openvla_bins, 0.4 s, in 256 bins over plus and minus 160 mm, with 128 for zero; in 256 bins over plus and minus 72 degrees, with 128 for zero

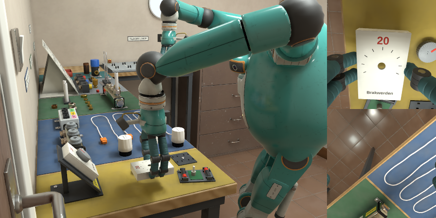R 21 -171 1185, -1 95 30, -28 29 -91, 126, tips 0 -75 146, 12 74 147, -12 74 147. L -28 134 696, -2 95 31, -37 -29 88, 52, tips 0 35 145, 12 -34 146, -12 -35 146. Camera 399, 1 -95 -30

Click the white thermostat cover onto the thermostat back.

128 128 128 128 128 128 255 128 128 128 128 128 128 128 128 128 186 122 152 128 147 133 76 128 128 128 128 128 128 128 128 128
